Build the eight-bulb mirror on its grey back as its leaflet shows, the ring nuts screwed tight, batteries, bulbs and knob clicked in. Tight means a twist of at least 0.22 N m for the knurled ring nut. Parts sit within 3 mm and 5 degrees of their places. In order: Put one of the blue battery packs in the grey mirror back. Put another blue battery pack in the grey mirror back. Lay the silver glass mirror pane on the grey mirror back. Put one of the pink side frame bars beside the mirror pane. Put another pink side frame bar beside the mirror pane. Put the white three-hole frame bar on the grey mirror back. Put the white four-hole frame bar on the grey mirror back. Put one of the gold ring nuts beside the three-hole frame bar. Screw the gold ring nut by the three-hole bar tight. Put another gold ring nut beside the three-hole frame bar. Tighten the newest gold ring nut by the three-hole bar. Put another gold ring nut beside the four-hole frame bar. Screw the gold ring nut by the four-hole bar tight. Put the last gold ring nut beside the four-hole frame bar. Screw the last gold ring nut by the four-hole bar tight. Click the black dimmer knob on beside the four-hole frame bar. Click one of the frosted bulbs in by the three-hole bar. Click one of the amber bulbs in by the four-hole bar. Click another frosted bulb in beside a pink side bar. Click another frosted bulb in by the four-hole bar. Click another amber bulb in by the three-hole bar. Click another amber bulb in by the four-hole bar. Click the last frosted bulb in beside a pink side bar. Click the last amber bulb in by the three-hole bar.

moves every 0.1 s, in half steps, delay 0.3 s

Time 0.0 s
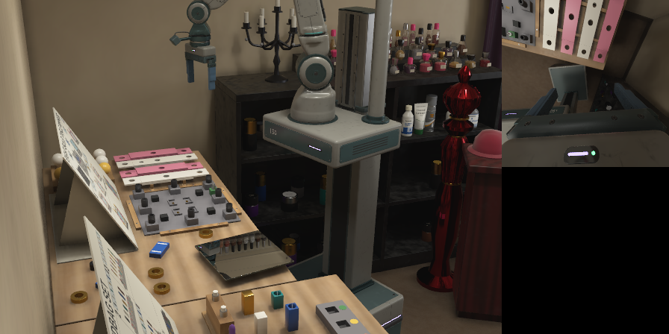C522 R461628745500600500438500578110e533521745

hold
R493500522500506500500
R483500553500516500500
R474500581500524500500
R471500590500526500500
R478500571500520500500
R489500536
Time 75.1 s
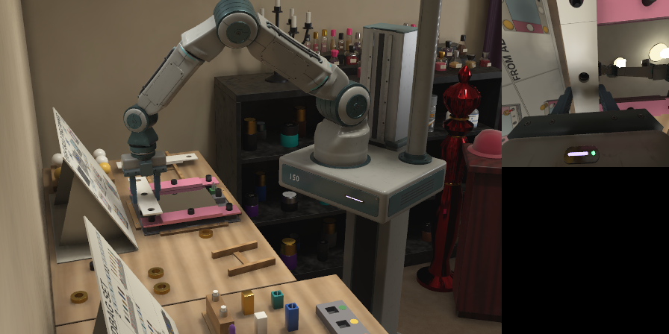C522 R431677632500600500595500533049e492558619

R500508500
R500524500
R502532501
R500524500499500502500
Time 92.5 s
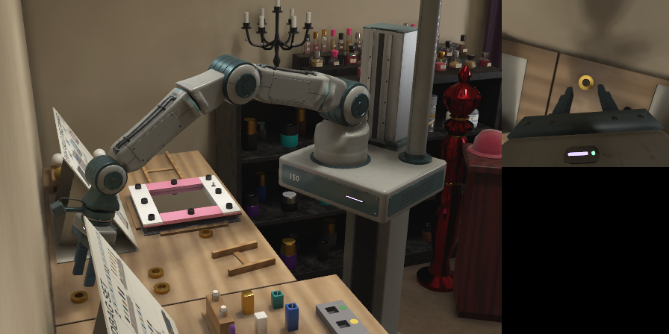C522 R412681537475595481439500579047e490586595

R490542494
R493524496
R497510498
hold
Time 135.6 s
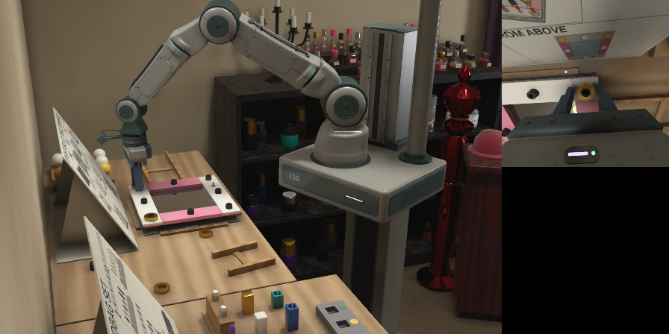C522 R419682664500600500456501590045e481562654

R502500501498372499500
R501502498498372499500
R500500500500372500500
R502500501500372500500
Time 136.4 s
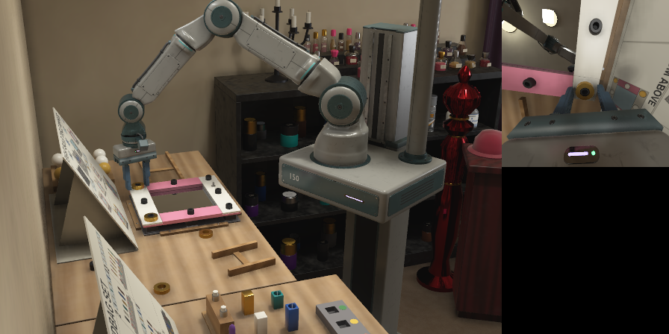C522 R419682664501600500422501437045e483564673

hold
R500500500
R500500500500528500485e498496485
R500500500500574500500
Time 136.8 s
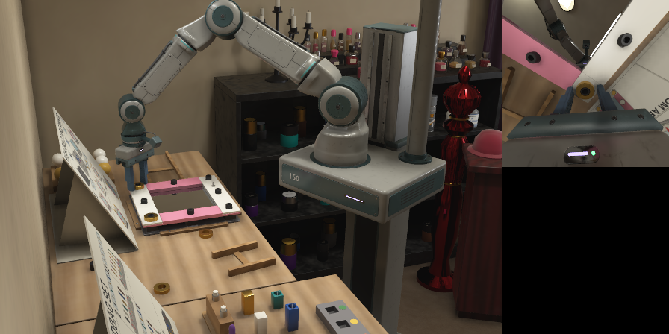C522 R419682664501600500449501414045e483565676

R501500498500612500500
R498500499500628500500
R498498499502630501500
R498498499502630501500
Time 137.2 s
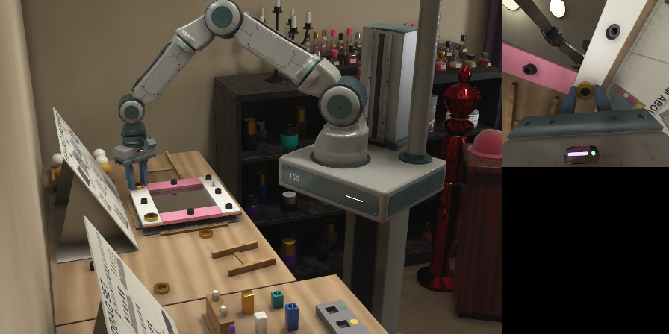C522 R419682664501600500425501434033e483564673

R498498499502628501500
R498498499500628500500
R498498499500628500500
R498498499502630501500
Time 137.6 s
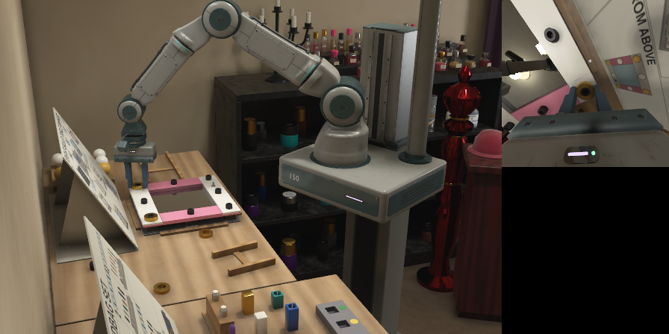C522 R419682664501600500402501519033e482563664

R497498498502630501500
R497498498502630501500
R497498498500628500500
R497498498502628501500
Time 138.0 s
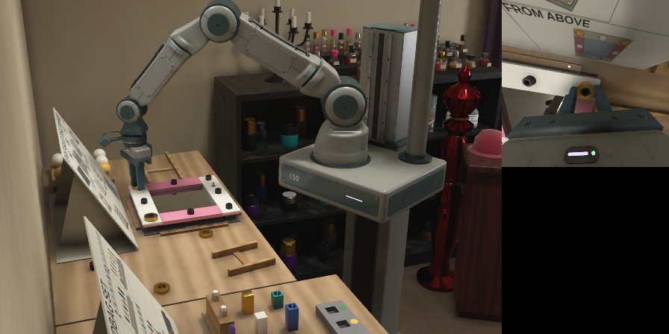C522 R419682664501600500453501588033e481562655

R497498498502628501500
R497498498502628501500
R497498498502628501500
R497498498502630501500
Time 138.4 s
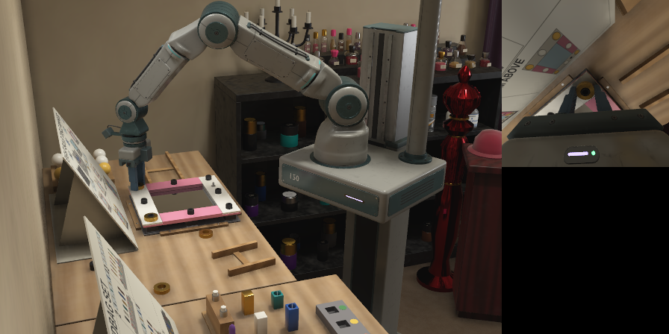C522 R420682664501600500540500592033e480564646

R497498498502630501500e498522447
R498498499502628501500
R498498499502628501500
R498498499502630501500
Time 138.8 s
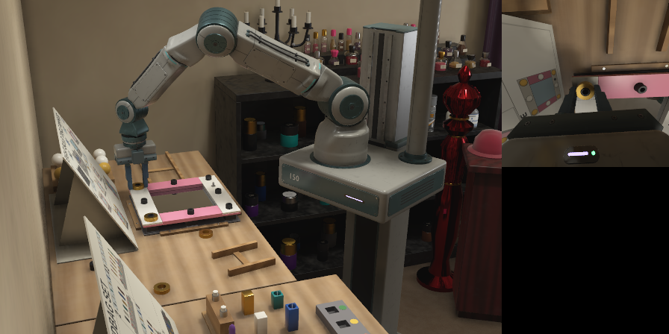C522 R419682664501600500597499526033e480567637

R498498499502630501500
R498498499502628501500
R498498499501574503500
R498498499499480502500
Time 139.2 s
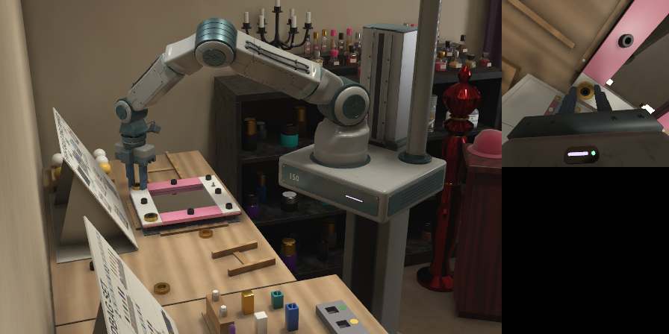C522 R419683664501600500580499440033e479572627

R498498499500404500512
R498498499500374500500
R498498499500368500500e502476534
R502498501500368500500
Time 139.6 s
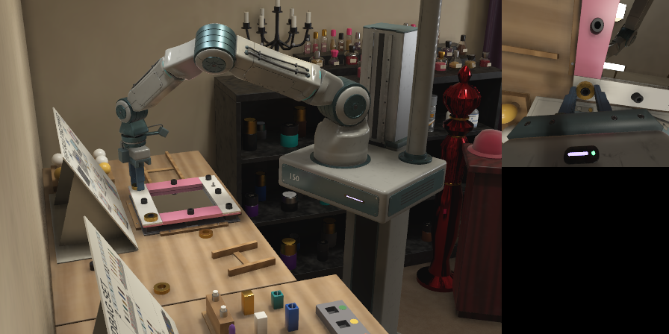C522 R419683664501600500562499422033e479575624

R502500501500370500500
R500500500498372499500
R500500500498372499500
R500500500500372500500
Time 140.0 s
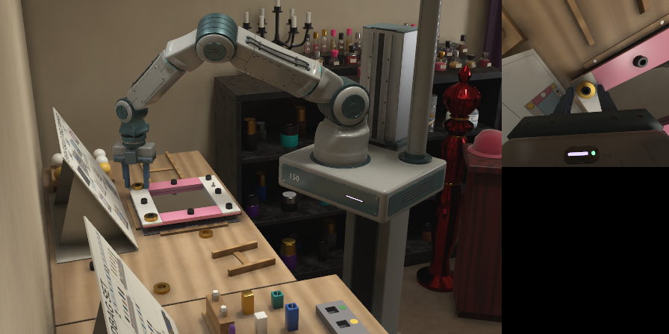C522 R419682664500600500600500501045e480570631

R502500501500370500500
R502500501500370500500
R499500502500372500500
R500500500501372498500
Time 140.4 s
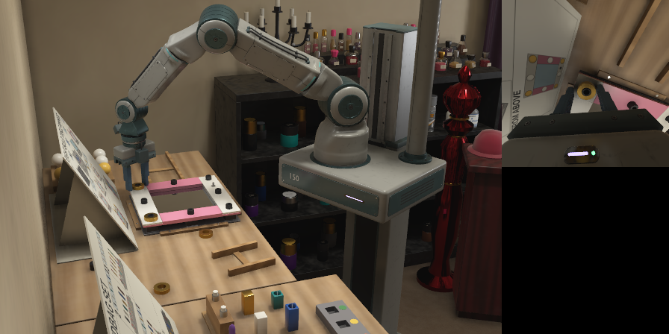C522 R419682664500600500562500578045e480565640

R500500500501372498500
R500500500498372499500
R502500501498372499500
R502500501498372499500
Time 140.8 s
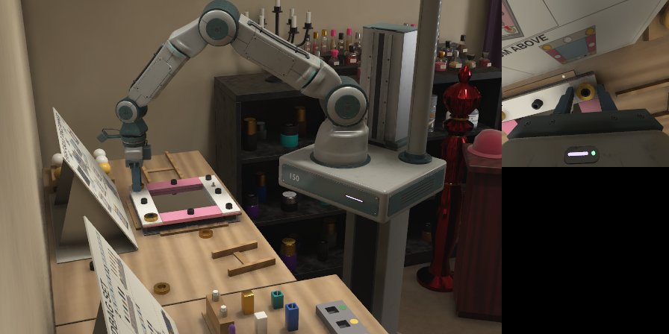C522 R419682664500600500477500597045e481563650

R501500498500372500500
R500500500500372500500
R500500500500370500500
R502500501498372499500
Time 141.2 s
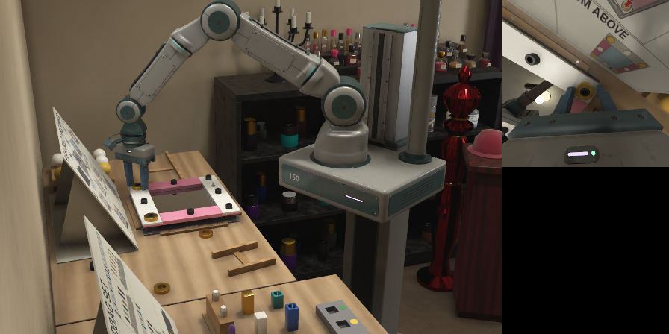C522 R419682664501600500410501543045e481563659

R502500501498372499500
R500500500498372499500
R500500500499398502500
R500500500499446502500
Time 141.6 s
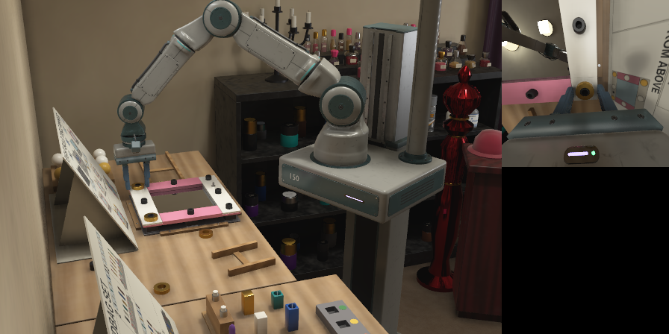C522 R419682664501600500410501456045e482563669

R501500498500484500500
hold
hold
R502500501500548500482
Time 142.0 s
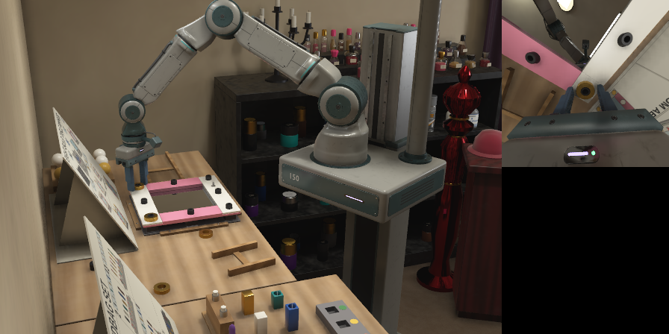C522 R419682664500600500449500414045e483565676

R502500501500596500500
R500500500500622500500e495488449
R498500499502624501500
R498498499502624501500
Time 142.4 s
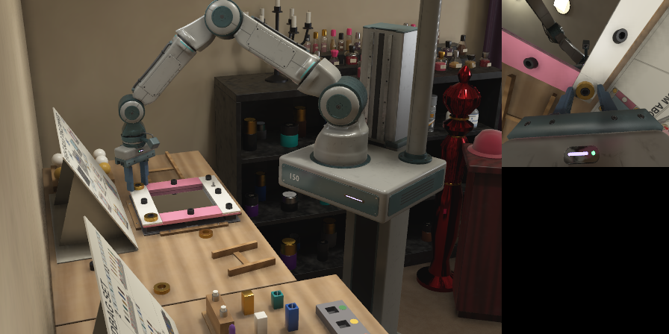C522 R419682664501600500433501426045e483565675

R498498499502624501500
R498498499500624500500
R498498499500624500500
R498498499502624501500
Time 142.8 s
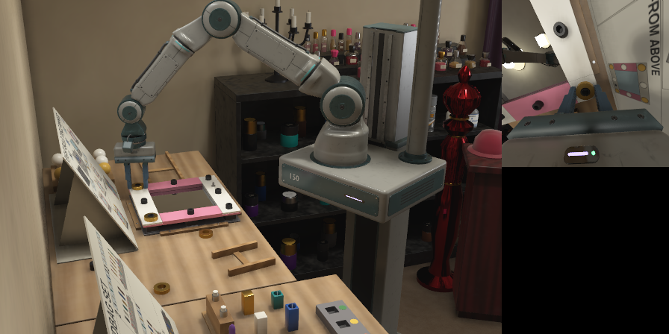C522 R419682664501600500400501503035e482563665

R498498499502622501500
R498498499502622501500
R497498498502624501500
R497498498502624501500
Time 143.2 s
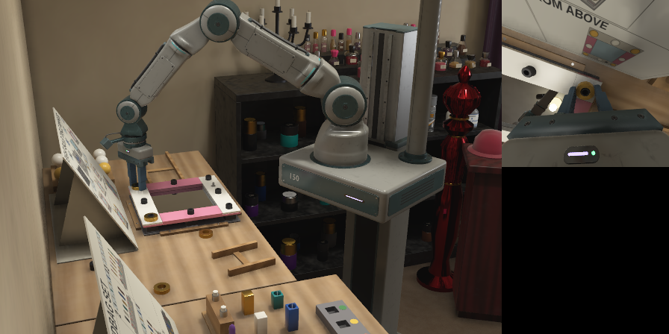C522 R419683664501600500438501578035e481563656

R497498498502624501500
R497498498502624501500
R497498498502624501500
R497498498503624499500
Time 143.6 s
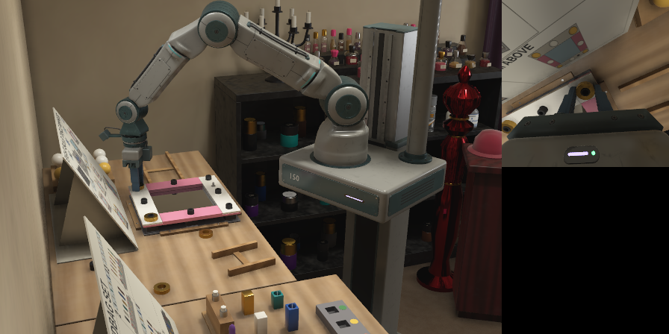C522 R419683664501600499518501598035e480564648

R498498499503624499500
R499498497500624500500
R498498496499622502500
R498498496499624502500
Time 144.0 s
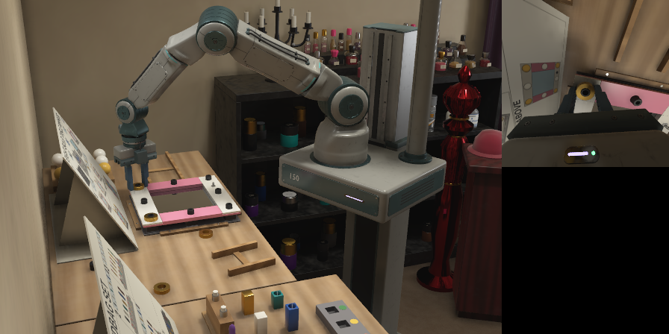C522 R419683664501600500587499550035e480566639

R500500500500486500500
hold
hold
hold
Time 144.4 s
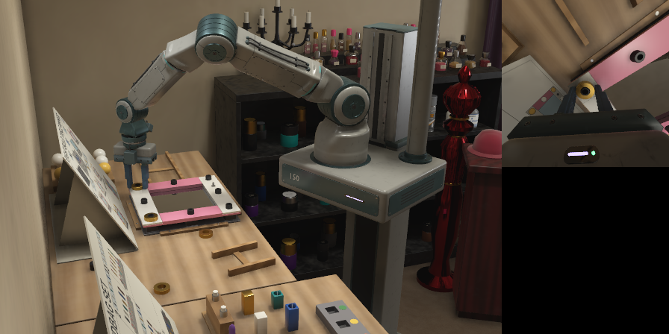C522 R419682663500600500596500473036e479570630

hold
R500500504500500500512
hold
R501500503
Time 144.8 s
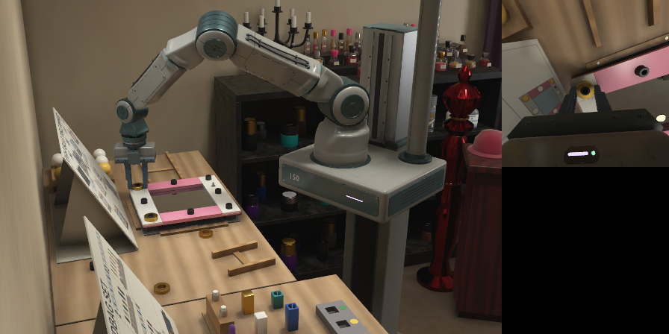C522 R419683663501600500600499507033e480569633

R501500498
hold
R501500498
hold
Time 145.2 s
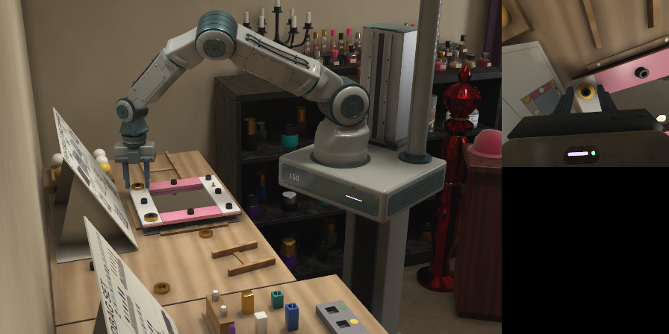C522 R419682664500600500600500506045e479569633

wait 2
R500480500
R502460497500494500500
R511450472500464500500
R524456444500430500500
R536472421500406500500
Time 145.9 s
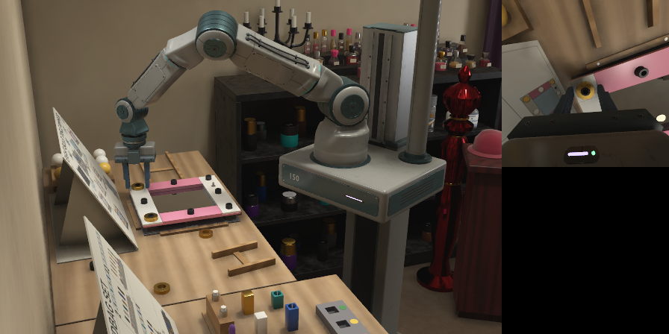C522 R419682664501600500600499506045e480568633

R545486415500398500500
R552500412501396498500
R557504415501396498500
R561508416500396500500
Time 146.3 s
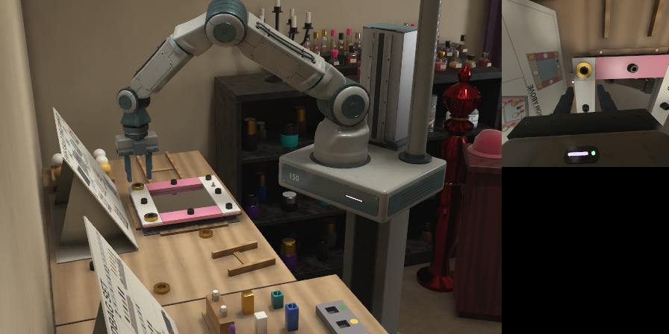C522 R424673654500600500589500546045e487558631

R565510421500396500500
R570512424500396500500
R571514427500396500500
R575514432500398500500
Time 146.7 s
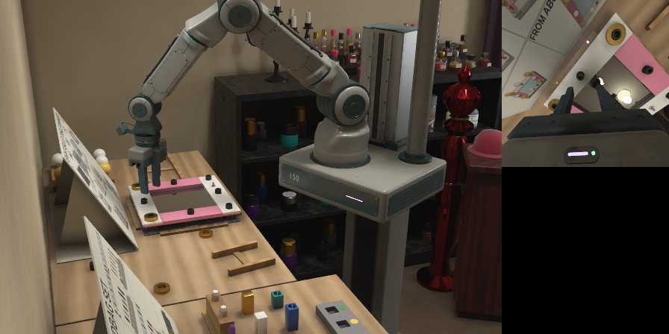C522 R435673637500600501536499593045e494551629

R578516434499398497500
R583516437499396497500
R583518441500398500500
R585518450500402500500
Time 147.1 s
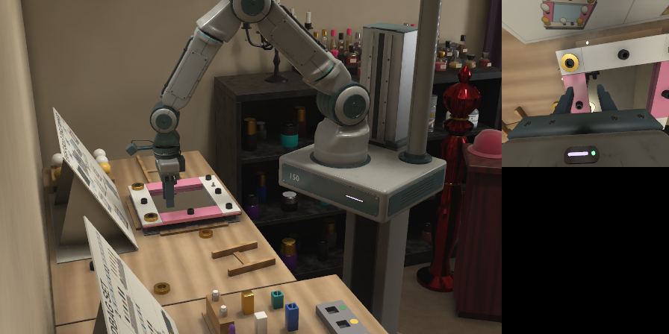C522 R449676622499600501465499593045e499546629

R579516458500410500500
R548508476498442499500
R520502491
hold
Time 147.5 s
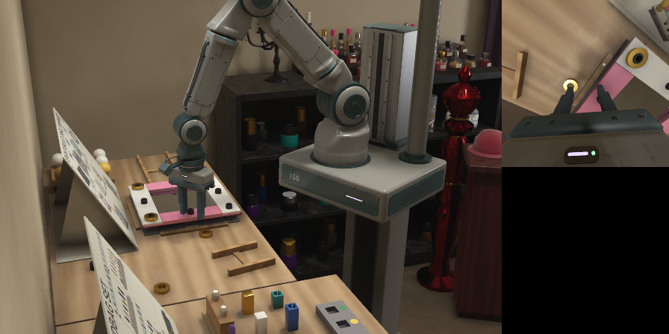C522 R466680610499600500412499547045e503543627

hold
R500524504
R498544506
R498554506503500499500
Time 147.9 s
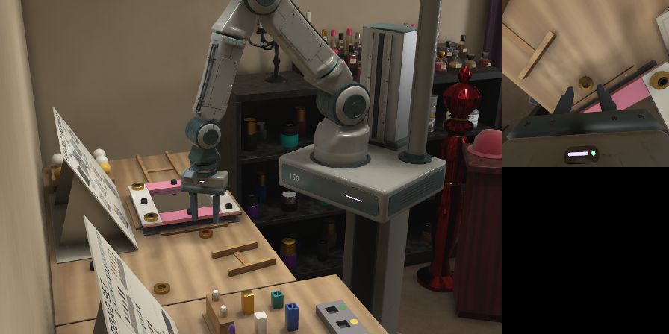C522 R472681607500600499403500523045e504542627

R498544503
R502528501
R500514500
hold
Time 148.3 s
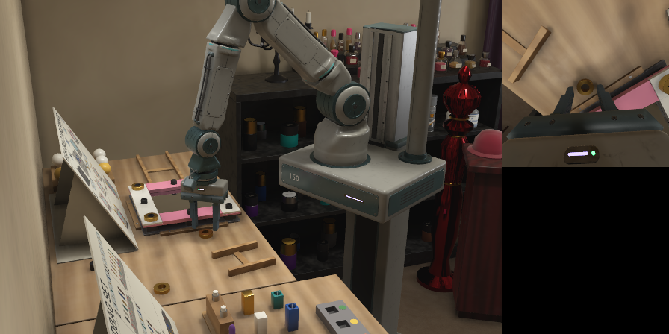C522 R472688608500600500403500523045e499547625

R500500500
hold
R500500500500500500460
R500500500500500500460
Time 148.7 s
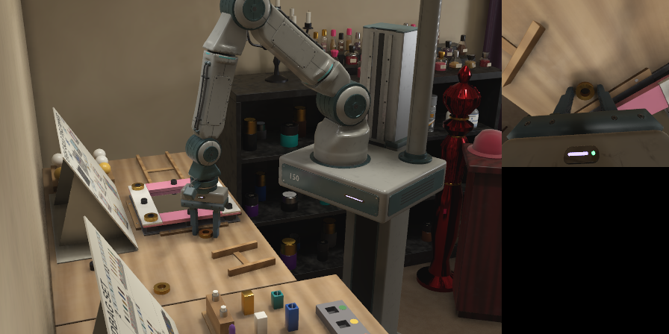C522 R472691608500600501403500523045e497550623

R500500500500500500460
R500500500500500500490
R500500500500500500490
R500500500500500500490
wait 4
R500480500
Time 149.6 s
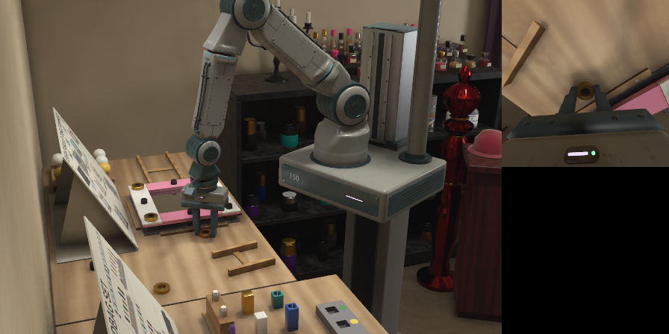C522 R472691608500600500403500523032e497550623

R501456506500498500500
R508424524500482500500
R518408550498464499500
R526418586498452499500
R528442615500448500500
R523466631500448500500
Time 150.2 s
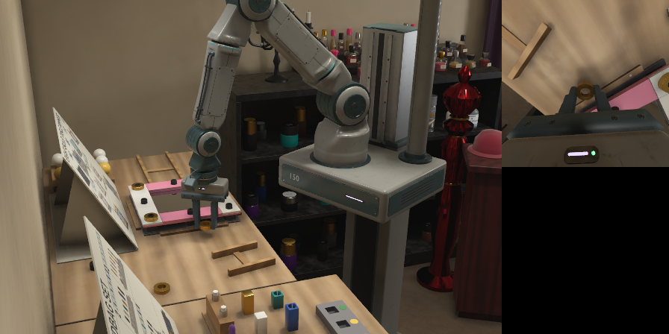C522 R473684610500600500402500519032e502544627

R515480636501448498500
R504492638501448498500
R494500639501446498500
R483508638500448500500
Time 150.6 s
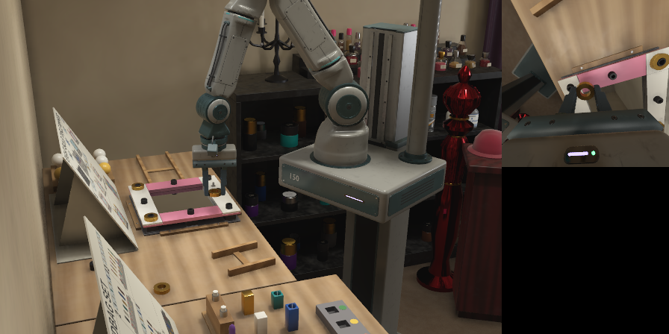C522 R478671631499600500401499484032e512533647

R475512636500448500500
R465512625500452500500
R465512606500458500500
R475508565502474501500
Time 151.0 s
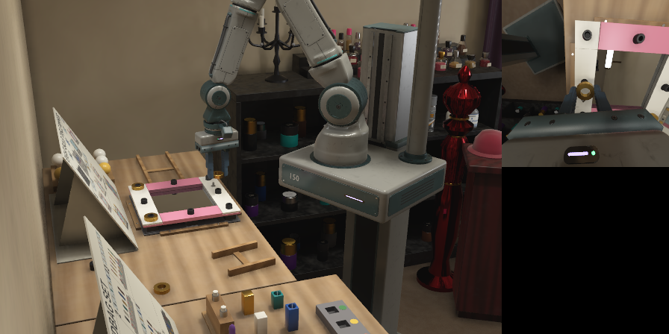C522 R477670658501600500413500450032e514533667

R489504524
R497500501502498501500
R501500498
hold
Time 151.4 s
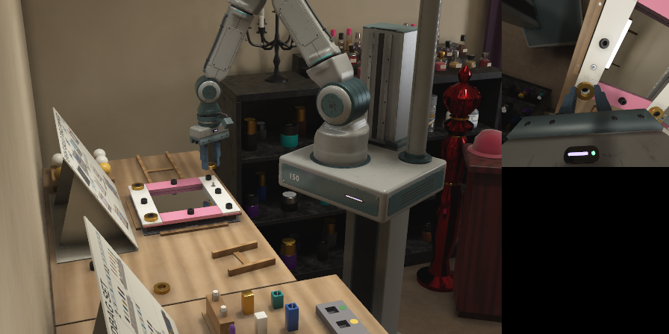C522 R471672679501600499431500428032e514538683

R498510503
R492526509
R490536512
R493530507
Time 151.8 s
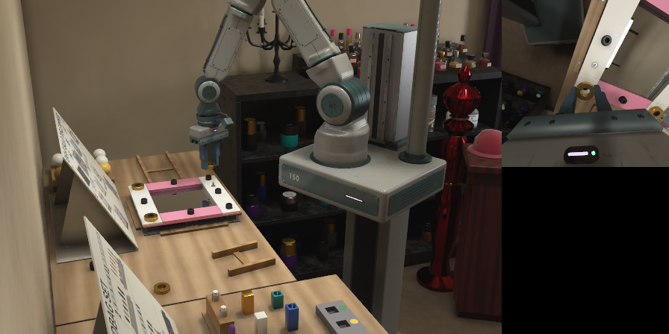C522 R471673679500600500432500427032e514538683

R499520502
R501514498
R500514500
R500516500
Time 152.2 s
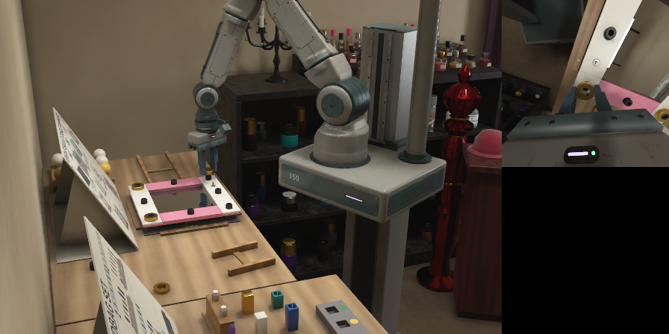C522 R469678681501600500431500427032e509542685

R500512500
hold
R500502500
hold
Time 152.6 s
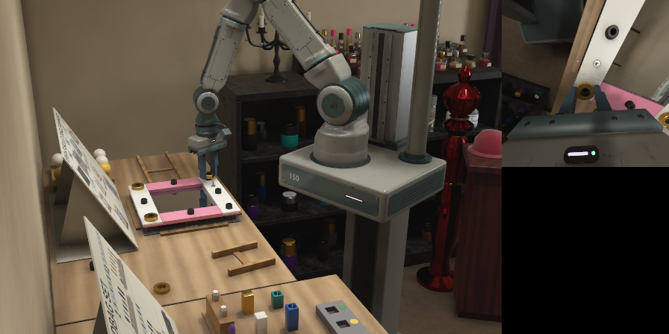C522 R469681681500600500431500427032e507543685

hold
R500500500
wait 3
R500502500500550500508
R500502500500600500500
R500502500500628500500
R500502500501630498500
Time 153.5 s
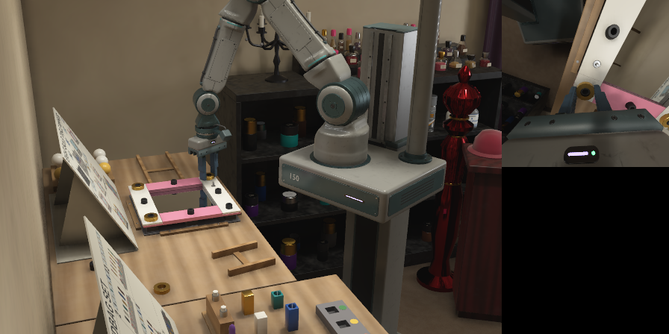C522 R469682681500600500430500428032e506544685

R500502500501630498500
R500502500502630501500
R499502502502630501500
R499502502500630500500
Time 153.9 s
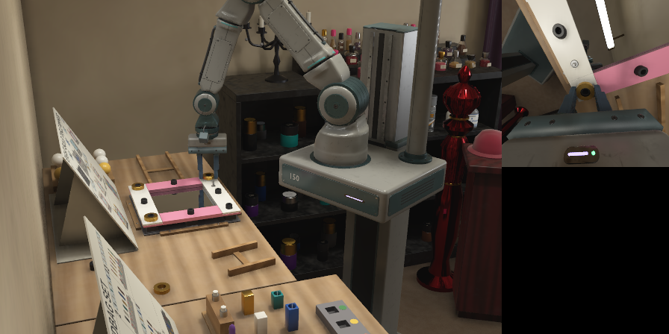C522 R469682681500600500400501506033e504543678

R499502502500632500500
R499502502502632501500
R499502502502630501500
R499502502500630500500
